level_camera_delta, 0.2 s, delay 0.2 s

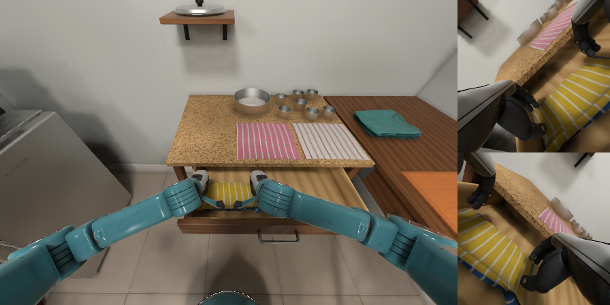R 92 520 292, 0 100 8, 1 -8 100, 36, tips 15 23 124, 21 73 125, 4 74 125. L -89 520 293, 0 100 8, -1 8 -100, 36, tips 15 -23 124, 21 -72 125, 4 -74 125. Base. Head 0 47. Camera 1256, 0 73 68, 100 0 0

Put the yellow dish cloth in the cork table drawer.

R499489488493500500492t500501500i500499500m500500501 L500488487493500500493t500500500i500501501m500500501 B500500500 E500501
